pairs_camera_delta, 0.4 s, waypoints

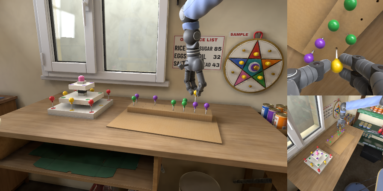R 260 -22 901, 17 93 33, -32 -26 91, 14, tips 0 -19 176, 15 17 177, -15 19 178. Base. Camera 1196, 2 -96 -26

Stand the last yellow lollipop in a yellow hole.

position x=-34 y=-39 z=-20 rotation rx=+0.4 ry=-15.4 rz=-4.4 grip=-13 thumb thumb_x=+0 thumb_y=+7 thumb_z=-2 index index_x=+0 index_y=-5 index_z=-1 middle middle_x=+0 middle_y=-6 middle_z=-2 | base forward=+0 left=+0 turn_left=+0.0
